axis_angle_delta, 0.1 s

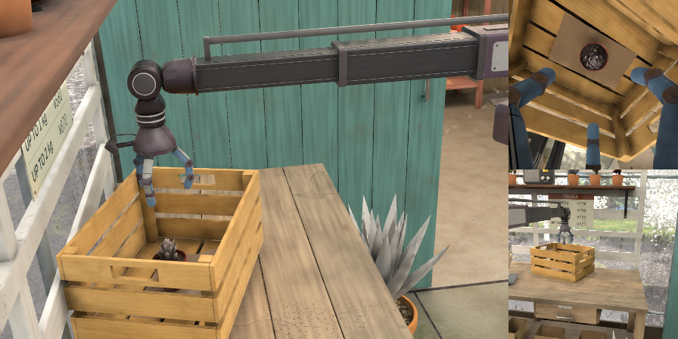R 496 864 270, 0 0 -100, 72 -69 0, 101, tips 0 -59 147, 51 29 147, -51 29 147. Camera -646 1299 844, 78 -46 -41, -53 -84 -6

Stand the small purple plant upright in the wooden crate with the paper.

done
